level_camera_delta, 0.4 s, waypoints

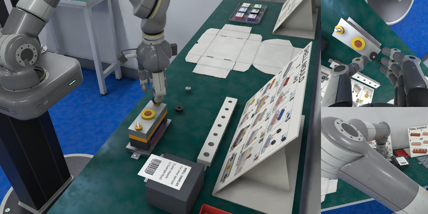R -38 533 767, -1 100 7, -22 -8 97, 37, tips 0 -31 176, 30 29 178, 0 29 178, -30 29 178. Camera 670, -3 61 79, 100 5 0

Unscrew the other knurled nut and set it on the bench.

R500523500501515500487t500508500i500493500m500494500r500494500
